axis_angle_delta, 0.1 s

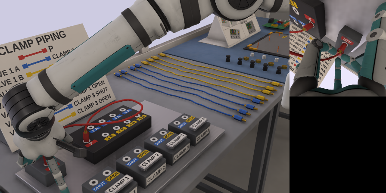R 605 495 88, 50 -35 -79, 57 82 0, 19, tips 0 -17 133, 112 -37 130, 10 14 133, -10 14 132, -113 -36 129. Base. Camera -2 843 558, 57 -69 -45, -77 -64 -1

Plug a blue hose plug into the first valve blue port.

position: 0.0 0.1 1.5; gripper: 1.8; thumb: 0.0 0.0 0.0; index: 0.1 0.0 -0.1; middle: 0.0 0.0 0.0; ring: 0.0 0.0 0.0; little: 0.0 0.0 0.0
base: 0.0 0.0 0.0
